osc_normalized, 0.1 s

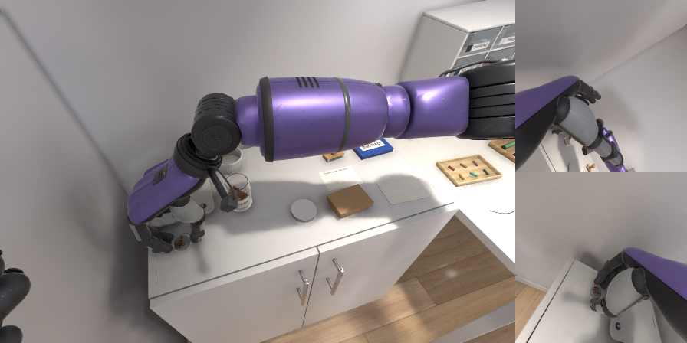R 818 -301 26, -1 0 -100, 80 60 0, 41, tips 26 45 218, 42 113 219, 11 112 219, -17 71 107, -37 70 96. L 560 -83 460, -3 -99 14, -100 3 0, 168, tips 26 18 216, 37 -182 218, 7 -183 219, -22 -184 213, -49 -181 180. Camera 463 -130 595, 37 -58 -73, -88 -48 -6

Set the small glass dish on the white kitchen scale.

[0.001, -0.004, 0.018, 0.000, 0.000, 0.000, 0.69, 0.000, 0.000, 0.000, 0.000, 0.000, 0.000, 0.000, 0.000, 0.000, 0.001, 0.003, -0.006, 0.000, 0.003, -0.011, 0.000, 0.000, 0.000, 0.000, 0.000, 0.000, -1.00, 0.000, 0.000, 0.000, 0.000, 0.000, 0.000, 0.000, 0.000, 0.000, 0.000, 0.000, 0.000, 0.000, 0.000, 0.000]
